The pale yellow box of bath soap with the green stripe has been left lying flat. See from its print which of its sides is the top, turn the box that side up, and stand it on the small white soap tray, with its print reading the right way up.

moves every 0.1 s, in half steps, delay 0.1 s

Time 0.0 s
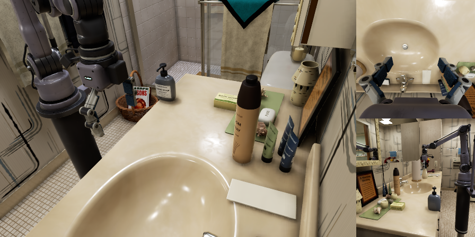C537 R459578353500600501545500589106

hold
R510504511
R523510529500502500500
R539516548496508499500
R550522561494516498500
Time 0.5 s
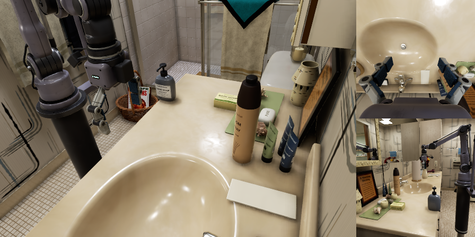C537 R462579357500600500546500589106

R556524569493524496500
R558526569489530495500
R556526569489534495500
R558524569489536495500
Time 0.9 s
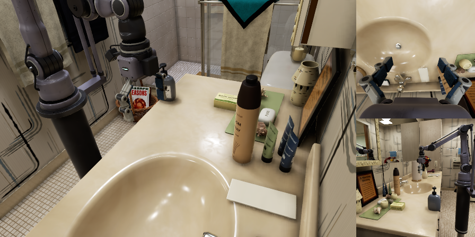C537 R475585372501600492563505578106

R557524567487536494500
R557524567487536494500
R556524569489536495500
R556524569489536495500
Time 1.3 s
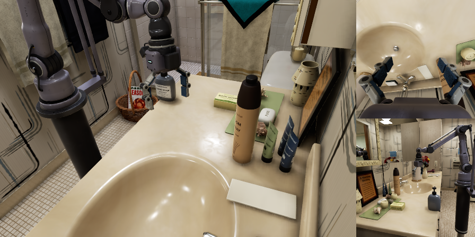C537 R487590387501598482581510557106

R557526567489536493500
R557526567489536493493
R556526569489538495500
R557526567487538494500
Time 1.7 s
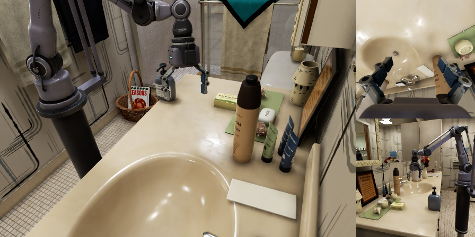C537 R500596402498596472594511532103

R557526567487536494500
R556526569489536495500
R557526567489536495500
R557528567488536497500
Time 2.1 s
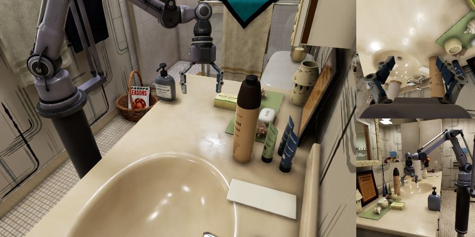C537 R512602417493593464600509504099

R555530566488536497500
R554530568487536494500
R556532569487534494500
R558536569489534495500
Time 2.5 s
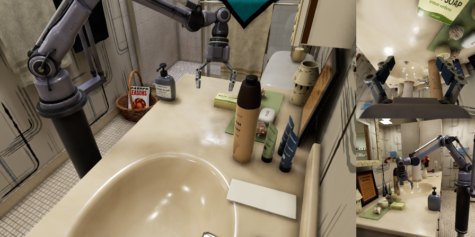C537 R524608432485589458597505476099

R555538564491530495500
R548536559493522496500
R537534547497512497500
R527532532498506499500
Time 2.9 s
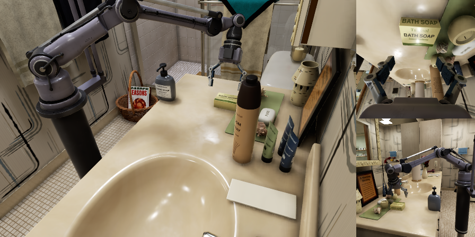C537 R535616446478587455590500457099

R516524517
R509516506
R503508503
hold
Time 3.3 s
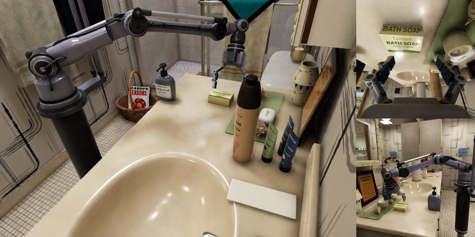C537 R538621449477586455589500455099

hold
R498498499
R490484499
R477466502
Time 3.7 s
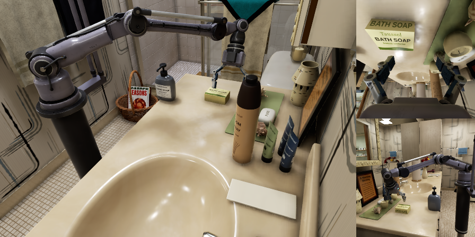C537 R538621449477586455590500455099

R463448507500502500500
R457442515
R464464534500504500500
R476494550500504500500
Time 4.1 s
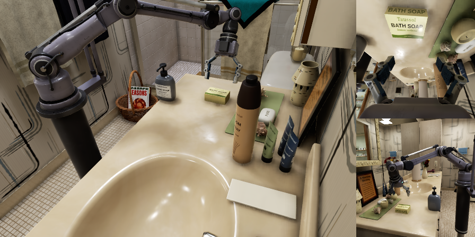C537 R530610452477586455589500454099

R494526544500504500500
R510548532
R512548516
R508538508
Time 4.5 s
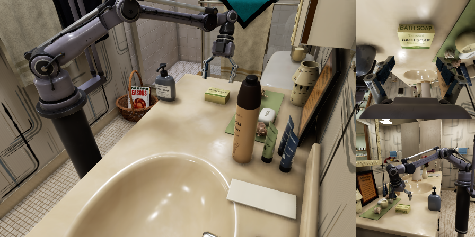C537 R530616460476586456588500452099

R503526503
R501514502
hold
hold
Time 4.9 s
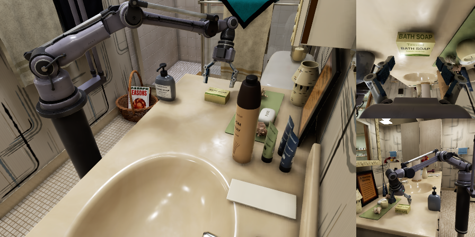C537 R530621461476586456588500452099

hold
R499500502
R499500504
R499500504500498500500
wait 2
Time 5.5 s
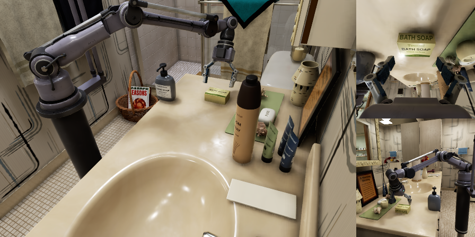C537 R530621462477587456588500453099

hold
hold
hold
hold
hold
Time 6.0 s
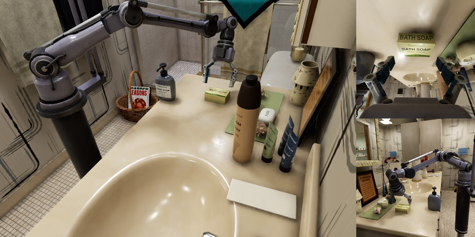C537 R530621462477587456588500453099

R499518498500502500500
R499538496500504500500
R499544496500504500500
R501542498
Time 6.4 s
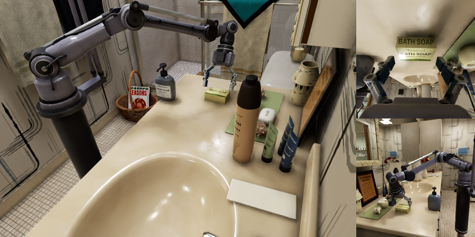C537 R530626461476587456588500452099

R500534500
R500526500
R500516500
R500510500
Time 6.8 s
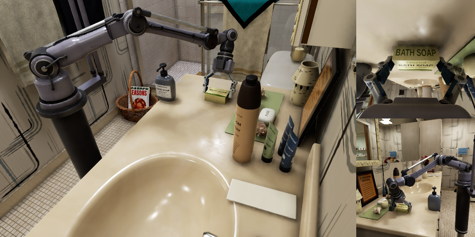C537 R530633461476587456587500451099

hold
hold
R500498500500500500488
hold
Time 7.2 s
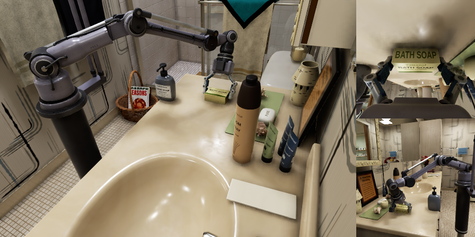C537 R530634461476587456587500451099

hold
hold
R500498500
R500484500
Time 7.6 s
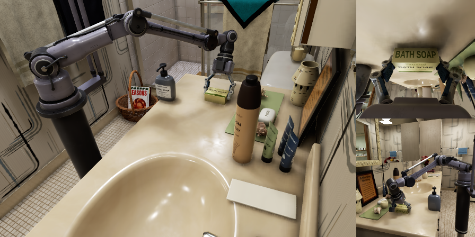C537 R530634461476587456587500451089

R500466500
R500450500
R499446502
R499464502
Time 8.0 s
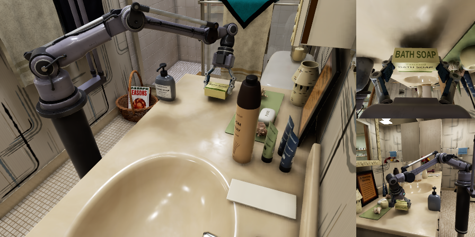C537 R530626461476587456587500451089

R500488500
hold
hold
R487500480
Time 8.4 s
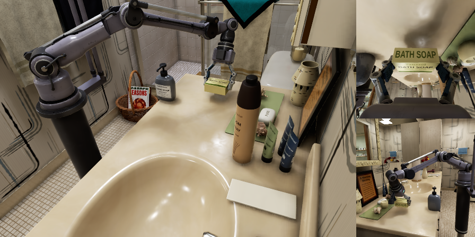C537 R530623461476587456587500451089

R472498459502500499500
R458496439508502494500
R451496427515504490500
R450496416523504483500
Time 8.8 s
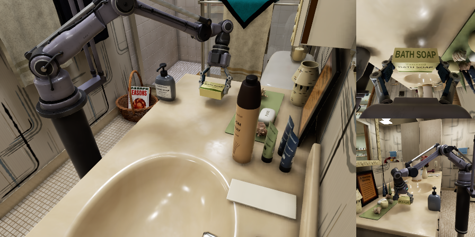C537 R523622451478589460587499450089

R453496413526504480500
R457496414529506479500
R461496413529506477500
R466494410529506477500
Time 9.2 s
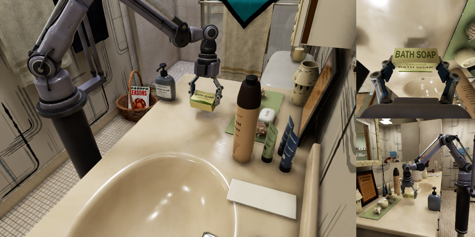C537 R514622432492598480584496447089

R470494409529506477500
R475494406529506477500
R480494406529506479500
R488494406529506479500
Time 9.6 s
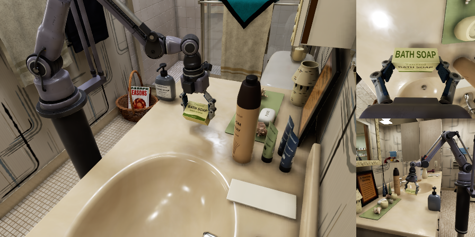C537 R508621412509600502581494442089

R494494405529506477500
R501494405529506477500
R507494405529506479500
R513494404529506479500
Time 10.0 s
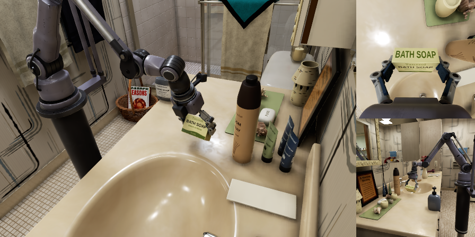C537 R507619391527593524577494437089

R520494404529506477500
R529494406529506477500
R535494408529506477500
R542494412529504477500
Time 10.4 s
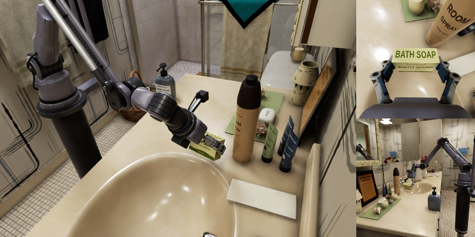C537 R512618370544580542573495432089

R550496414529506477500
R560498417529506477500
R564502422527506478500
R568510433521504485500
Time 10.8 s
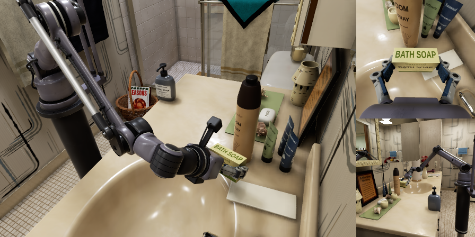C537 R523617351558560555570498429089

R565518449513504489500
R551530470506502493500
R535538487502502499500
R522538496
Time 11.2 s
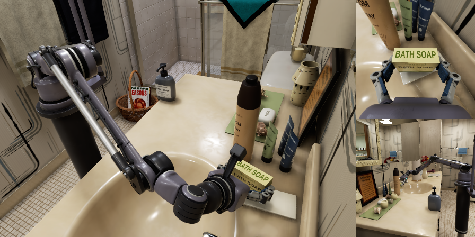C537 R535622341562550560569500428089

R511532499
R504522501
R501514502
R499506502
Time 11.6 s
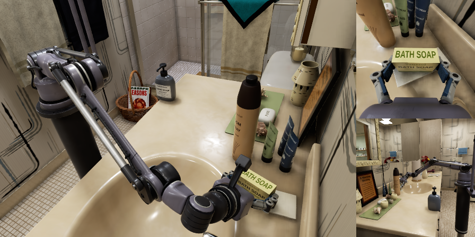C537 R537628341563550559569500427089

R500504500500500500500
hold
hold
R499504502500500500517
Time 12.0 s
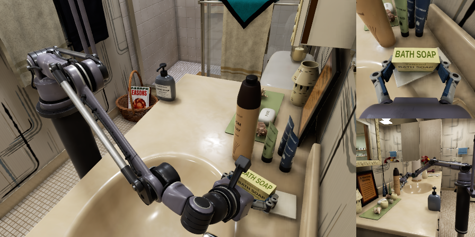C537 R537628341563550560569500427089

hold
R500502500
hold
R495492497
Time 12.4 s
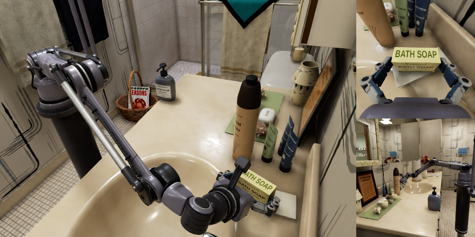C537 R537629341563550560569500427106

R487480488
R477464477
R466446466
R460436462
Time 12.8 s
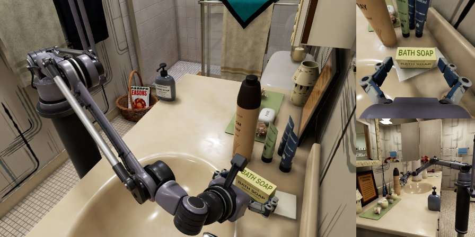C537 R533623338563550559569500427106

R460436462
R467448468
R477466479
R489480489
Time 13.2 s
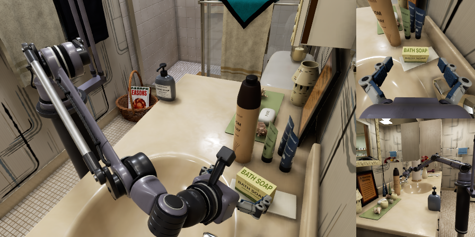C537 R525610330563550559569500427106

hold
hold
hold
hold
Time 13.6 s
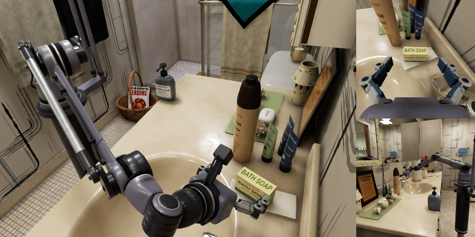C537 R524609329563550559569500427106

hold
hold
hold
hold
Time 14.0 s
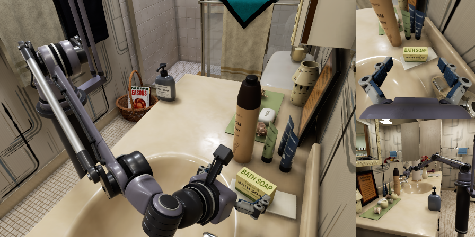C537 R525609329563550560569500427106

hold
hold
hold
hold
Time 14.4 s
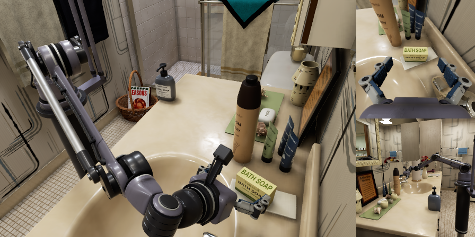C537 R525609329563550560569500427106

done
